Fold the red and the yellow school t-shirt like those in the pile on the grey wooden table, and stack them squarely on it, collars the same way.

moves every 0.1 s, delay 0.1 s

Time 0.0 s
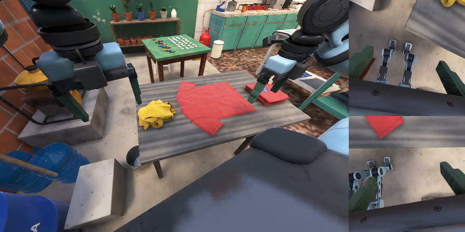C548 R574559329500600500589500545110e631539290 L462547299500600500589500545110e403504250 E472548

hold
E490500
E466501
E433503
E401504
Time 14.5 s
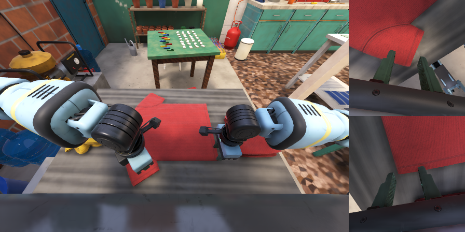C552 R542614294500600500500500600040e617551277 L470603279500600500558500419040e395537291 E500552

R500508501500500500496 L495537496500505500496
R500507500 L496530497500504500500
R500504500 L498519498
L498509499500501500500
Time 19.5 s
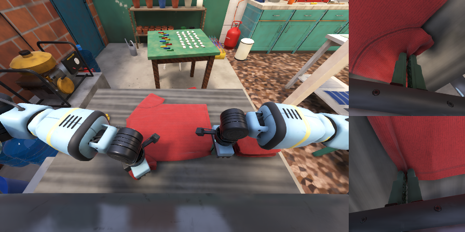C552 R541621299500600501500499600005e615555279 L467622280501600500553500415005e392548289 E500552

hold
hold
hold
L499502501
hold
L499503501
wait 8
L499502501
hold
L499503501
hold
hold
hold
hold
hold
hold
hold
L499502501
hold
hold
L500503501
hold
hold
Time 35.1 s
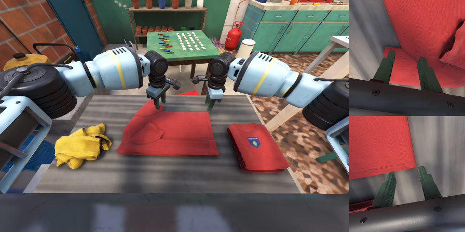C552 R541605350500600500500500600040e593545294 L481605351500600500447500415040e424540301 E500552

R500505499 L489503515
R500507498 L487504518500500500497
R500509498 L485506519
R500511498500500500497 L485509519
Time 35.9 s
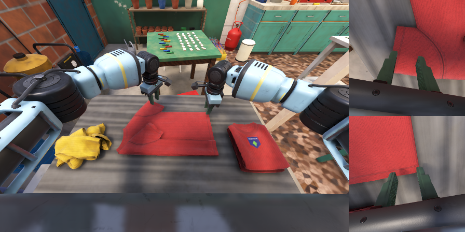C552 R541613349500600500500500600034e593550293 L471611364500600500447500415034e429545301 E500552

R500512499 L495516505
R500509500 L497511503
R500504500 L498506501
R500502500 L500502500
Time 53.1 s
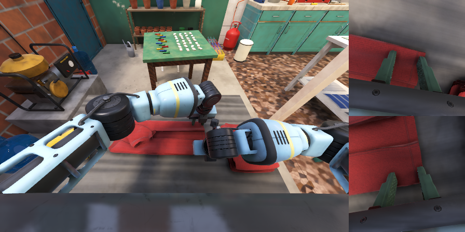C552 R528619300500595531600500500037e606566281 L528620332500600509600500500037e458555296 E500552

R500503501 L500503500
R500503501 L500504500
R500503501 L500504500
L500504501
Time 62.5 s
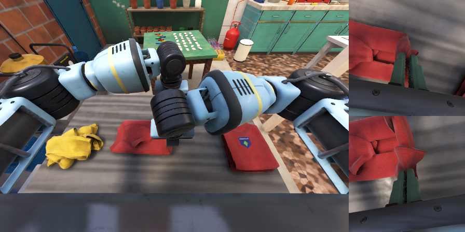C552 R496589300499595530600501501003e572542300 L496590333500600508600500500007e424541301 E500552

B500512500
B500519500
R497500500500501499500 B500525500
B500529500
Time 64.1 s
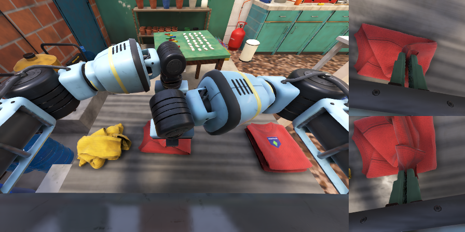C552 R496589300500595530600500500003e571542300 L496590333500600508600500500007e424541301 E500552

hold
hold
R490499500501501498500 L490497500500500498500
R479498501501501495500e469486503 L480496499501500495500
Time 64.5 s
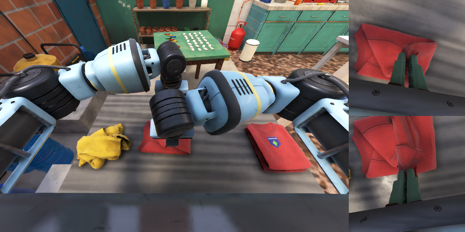C552 R496589300500595530600500500003e569542300 L495590333500600508600500500007e422541300 E500552

R470503501501502493500e458481502 L471502500501500494500
R469509500500502494500e459489500 L469510500500501493500
R471515500500502494500 L470515500499501493500
R472517501500502493500 L471517500499500493500
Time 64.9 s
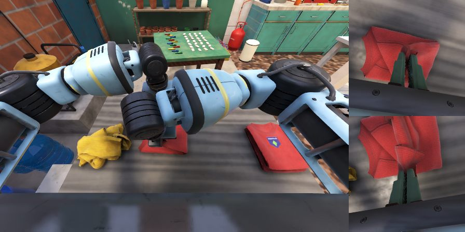C552 R484591300509595531600491497003e552537300 L484592333510599509600490499007e406545296 E500552

R473519501501502493500 L474519500500500493500
R477519500501502494500 L477520499500501493500
R487512500 L486512499
R496504500 L496504500
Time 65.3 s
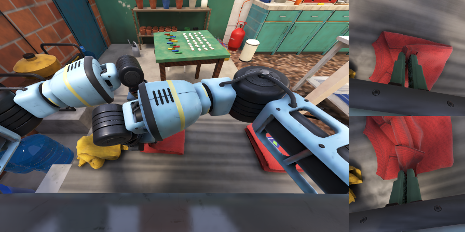C552 R473599300520593530598481494003e538541298 L473599332519598508598481498007e395551290 E500552

R501500500500500500500
hold
hold
hold
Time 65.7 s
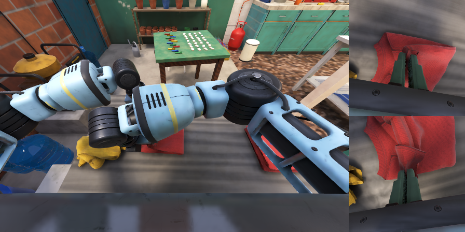C552 R473599301520593531598481494003e537541298 L473600332519598508598481498007e395551290 E500552

hold
hold
hold
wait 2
R499500500e501514499
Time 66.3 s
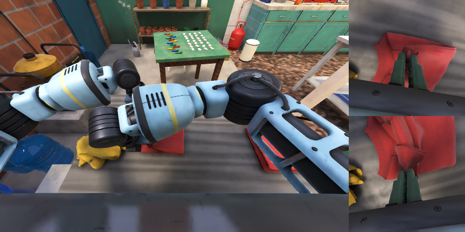C552 R473599301520593531598481494003e538541298 L473600332519598508598481498007e395551290 E500552

Re501527498
Re500532496
R499500500e500530495
Re499528494
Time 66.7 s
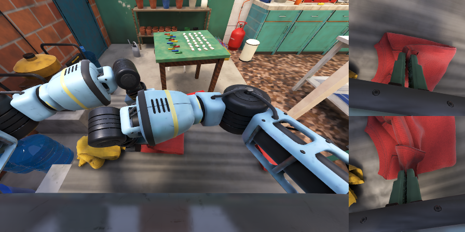C552 R473600301520593530598481494003e538553296 L473600332519598508598481498007e395551290 E500552

Re498524494 L499501500500500499500
R500507499500500498500 L497507500500500497500
R500516499500501495500e493498498 L494517500500500495500
R498521499500502493500e488491498 L492523500500500494500
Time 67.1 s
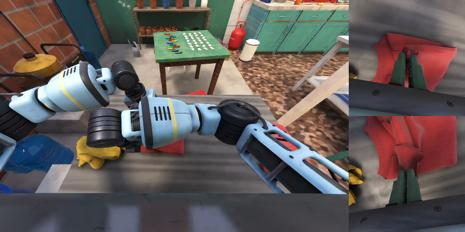C552 R473603300523593530597478493003e536559294 L472603332523597508597477498007e393554288 E500552

R495522499500503493500e484496495 L490524501501500493500
R494522499500503494500 L492523500501501493500
R495520499501502494500e485511491 L494520500500501493500
R497514499e490514492 L497514500
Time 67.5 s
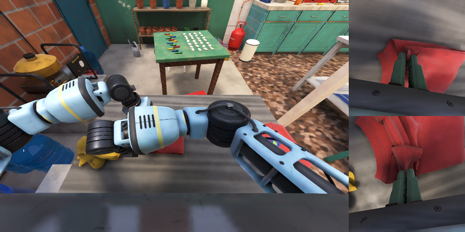C552 R471612300533590529594468489003e529560291 L468613333533594508594467497007e387560283 E500552

R498509500500500499515e496512494 L499508500500500499511
R502503500e501504499 L502503500
R506500499500500500520e505497503 L505500500500500500520
R508498499e506493505 L507498500
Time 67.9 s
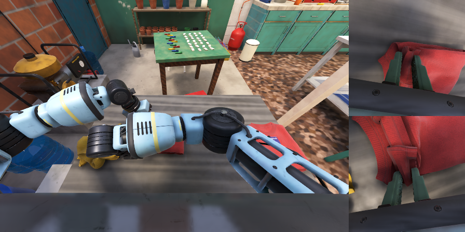C552 R471614300534589529594467489032e529562291 L469615333534594508594466497032e388561283 E500552

R508497499500500500513e507492506 L508496500500500500513
R508498499e506492505 L508497499
R507498499e506491505 L507498499
R505498500 L504498500
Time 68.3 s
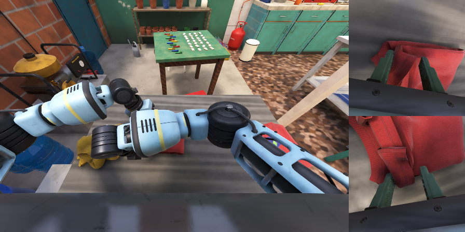C552 R474613299534589529594468489045e532559293 L472614333534594508594466497045e390561284 E500552

hold
hold
hold
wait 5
R501501500500499502500 L502501500500500502500
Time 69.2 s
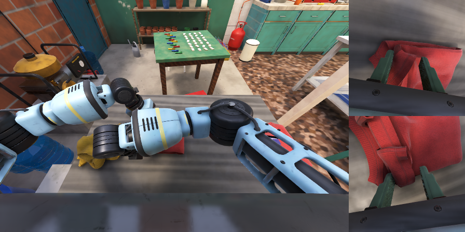C552 R475613299534589529594467489045e532558293 L472613332534594508594466497045e390561284 E500552

R502503501499499505500e510495505 L504502500500500505500
R502504501499498509500e516491508 L505504501500499509500
R501505502500496512500e522495508 L504505501500499513500e518491514
R499506501500495514500 L501505500500499515500
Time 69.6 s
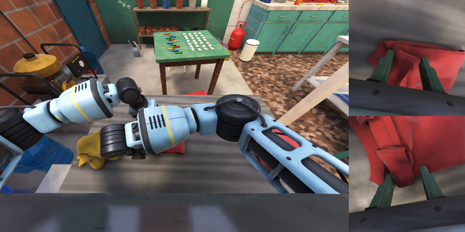C552 R475614300522593530598479493045e539556296 L474615332522597508598478498045e396559288 E500552

R496505501499495515500 L497503500500499516500
R489503500499496512500 L490503500500499513500
R481502499500497509495 L482502500500499509496
R474501499500498507500 L476502500500499507500
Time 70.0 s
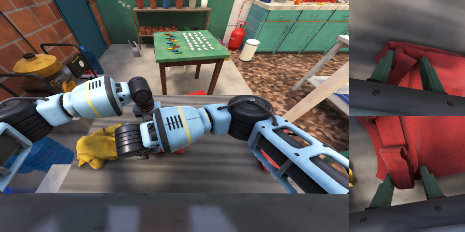C552 R471616300503595530600497499042e544559296 L470616332503600509600497499041e400556291 E500552

R472500500500498506490 L474501500500499506490
R474500500500498505500e486500496 L475500500500500506490
R475500499500498506492e487499496 L475499499500500506493
R476497500500498506500 L475496499500499506500
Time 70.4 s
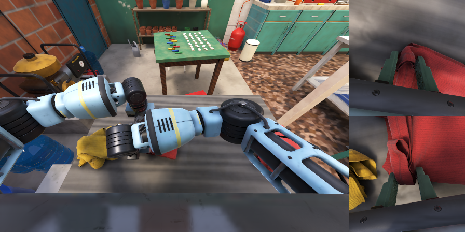C552 R460616300495595530600505502025e539560295 L459617333494599509600506500024e395554290 E500552

R479494500500498506497 L477494500500499506497
R485488500500498505500 L483488500500500505500
R493483500500499504500 L489483500500500504500
R499480500 L494481500
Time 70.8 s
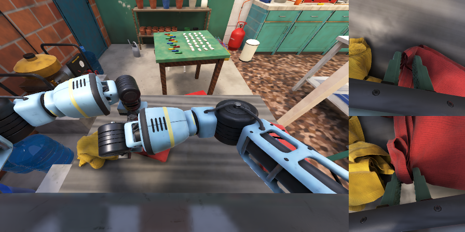C552 R453612300487594530599512504022e537559294 L452612333487599509599513501021e392551289 E500552

R502481500 L497482500
R503485500 L499485500e498490501
R503490500 L499489500
R502495500 L500495500
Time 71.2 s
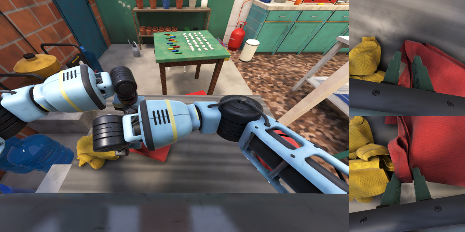C552 R454605300486594530599513504022e538556295 L451605332486599509599514501021e391547289 E500552

L500498500
R500500500
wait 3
R499500500500500500516 L500499500500500500509
R497500500 L499496500
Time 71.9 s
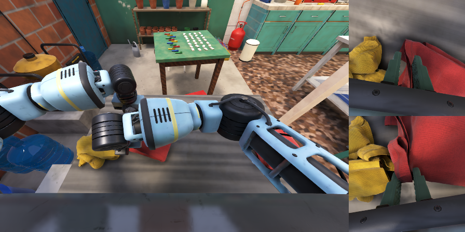C552 R454604300487594530599513504030e538556296 L450605332486599509599514501022e391547289 E500552

R495500500500500500524 L498492500500500500518
R494499500e495495499 L497487500
R494498500500500500514 L496483500500500500505
R495496500 L495481500
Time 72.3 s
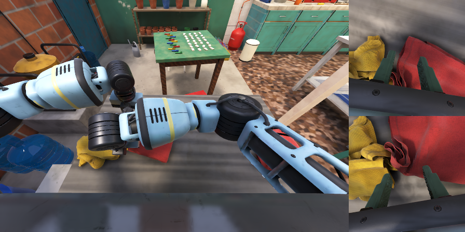C552 R452604300487594530599513504066e536555295 L449600333486599509599514501045e390545288 E500552

R496496500 L495483500
R497496500 L497485500
R499497500 L498489500
L499494501
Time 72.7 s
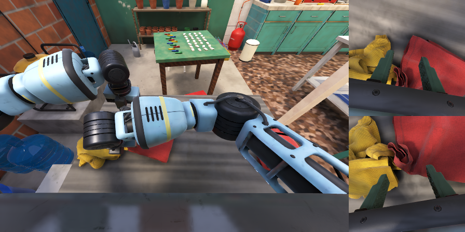C552 R451603300487594530599513504066e534554295 L448593333486599509599514501045e389542288 E500552

hold
hold
hold
R507498500500500499500
R514495500498501497500
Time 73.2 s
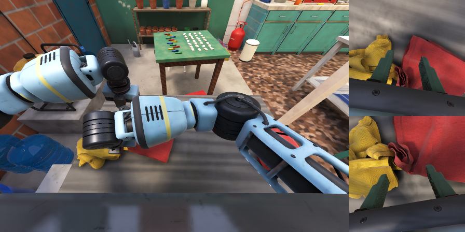C552 R451602300487594530599513504066e535554295 L448593333486599509599514501045e389542288 E500552

R524491501497501495500
R532488501496502494500
R539489501494502493500
R543491501494502493500e528495507
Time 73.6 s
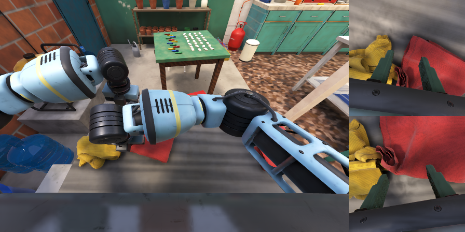C552 R462598300494597525600506501066e543552298 L448593333486599509599514501045e389542288 E500552

R545494501494503495500e535496507
R544497501494504498500e540499505
R544498501494505500500e542504502
R544499502494505500500e543505499
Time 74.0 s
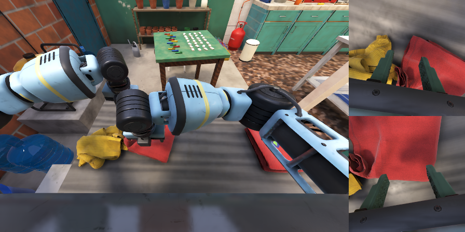C552 R481596301500599517600501497066e560551300 L448593333486599509599514501045e389542288 E500552

R544500502494505500500
R544499503495504500500
R544499503495504500500
R543499503494505500500
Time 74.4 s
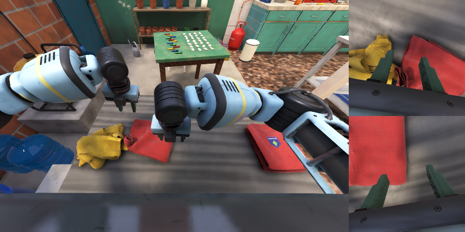C552 R500595302500600509599501490066e579553297 L448593333486599509599514501045e389542288 E500552

R541500503494505500500
R536500503495504500500
R528500502497502500500
R519500502498502500500
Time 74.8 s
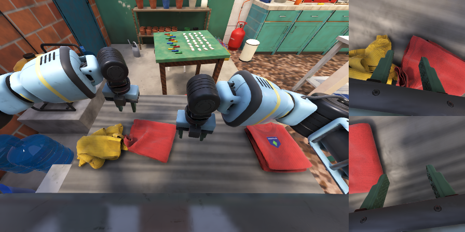C552 R517595303500600502599500484066e594554292 L448593333486599509599514501045e389542288 E500552

R509500501
hold
R500500500
hold
R499500500
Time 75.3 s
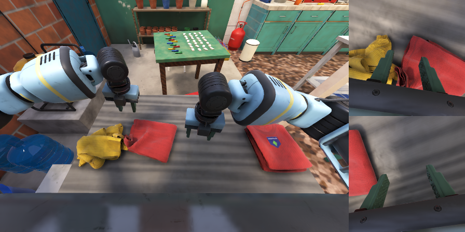C552 R521595303500600500598500482066e596554291 L448593333486599509599514501045e389542288 E500552

R494500501e495497503
R487501503500501501496e490497505
R478502504500502502500
R472504505501502503495
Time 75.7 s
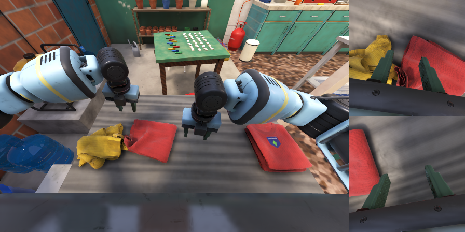C552 R516596304499600501598501481062e592554293 L448593333486599509599514501045e389542288 E500552

R468507505501502503500
R468510505501503504496
R470512505501503504500
R473514505501503504496
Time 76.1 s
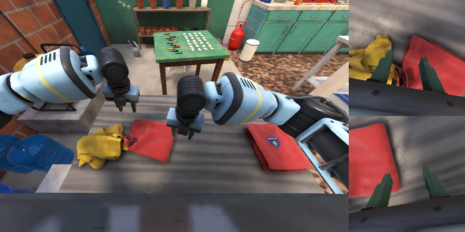C552 R502600306494600502597507477053e581557296 L448593333486599509599514501045e389542288 E500552

R477516504501502504500
R481518503501502504500
R485521502501501503500
R488523502500500503500e494510498
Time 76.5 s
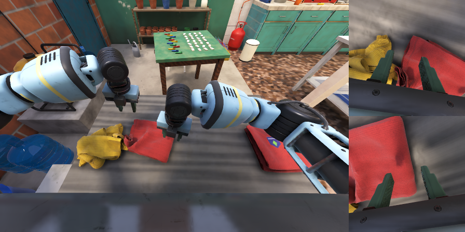C552 R494608308489599503596512475049e575563295 L448593333486599509599514501045e389542288 E500552

R492520501500500502500
R496514501501500501497
R498507500501500501500
hold
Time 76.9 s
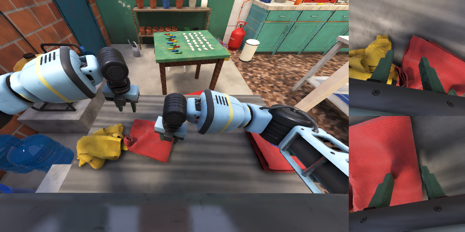C552 R491614308487599504596514475046e575565295 L448593333486599509599514501045e389542288 E500552

hold
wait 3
R500501500
R500503500
R501506500
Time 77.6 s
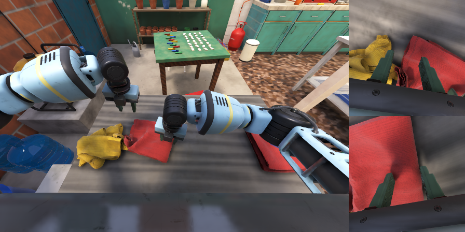C552 R491615308486599504596514475046e575566295 L448593333486599509599514501045e389542288 E500552

R501508500
R501509500
R501509500
R500507500
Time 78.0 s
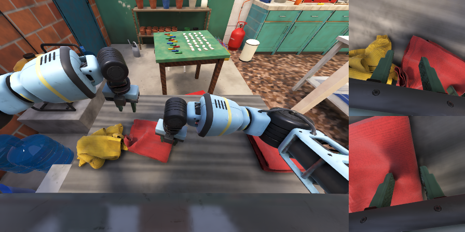C552 R492618308487599504596514475046e575568294 L448593333486599509599514501045e389542288 E500552

R500505500499500500500
hold
hold
hold
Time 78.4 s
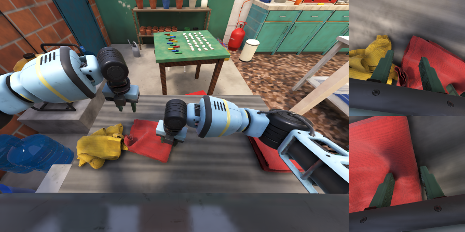C552 R492619308487599503596514475046e575568294 L448593333486599509599514501045e389542288 E500552

hold
R500501500
R500502501
R500504500
R499504500
R499504500
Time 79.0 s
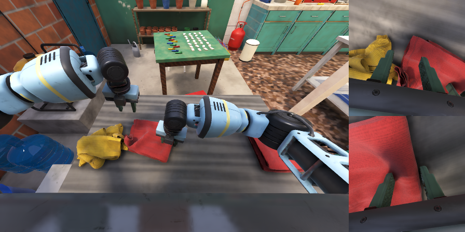C552 R491621308486599503596514474046e575569293 L448593333486599509599514501045e389542288 E500552

R500504500
R500503500
hold
hold
R500503500500500500494
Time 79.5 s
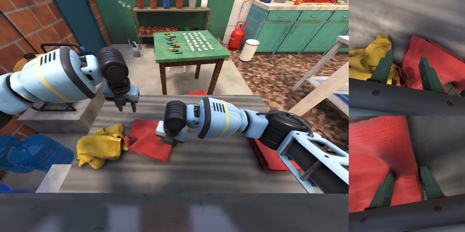C552 R491621309486599503596514475046e575569293 L448593333486599509599514501045e389542288 E500552

R501503500
R503504499500500499492
R505504499 L500500500
R506505499500500499493
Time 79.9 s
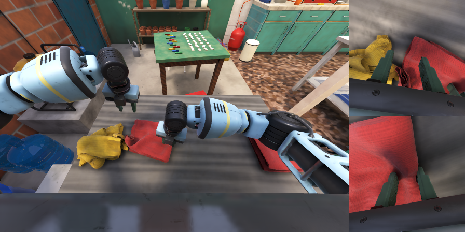C552 R492621308486599504596515475033e576569293 L448593333486599509599514501045e389542288 E500552

R506505498
R506505498499501498492
R506505499
R506506499499500499492
